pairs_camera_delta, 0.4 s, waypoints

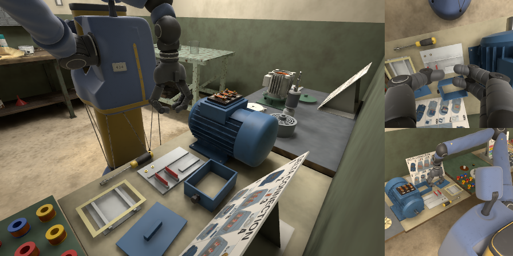R -75 -62 696, -1 86 51, 84 -27 47, 16, tips 0 -20 159, 15 19 160, -15 18 160. Camera 534, 2 -86 -51

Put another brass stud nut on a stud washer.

position x=-88 y=+123 z=+1 rotation rx=-0.2 ry=-5.2 rz=-2.8 grip=+1 thumb thumb_x=+0 thumb_y=+0 thumb_z=+0 index index_x=+0 index_y=+0 index_z=+0 middle middle_x=+0 middle_y=+0 middle_z=+0
